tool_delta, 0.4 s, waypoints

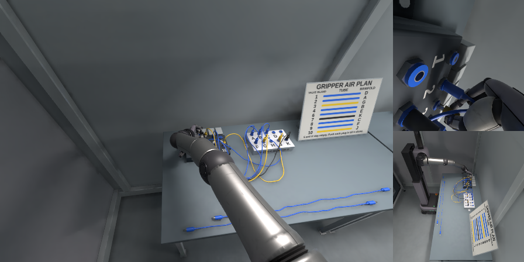R 41 604 559, 85 49 20, -27 7 96, 1, tips 12 29 104, 15 49 105, 5 37 53, -8 36 47. Base. Camera 679, 0 72 70, 100 0 0

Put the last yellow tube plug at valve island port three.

R509499504500500500499t502520491i503478490m500500500r500500500 B500500500
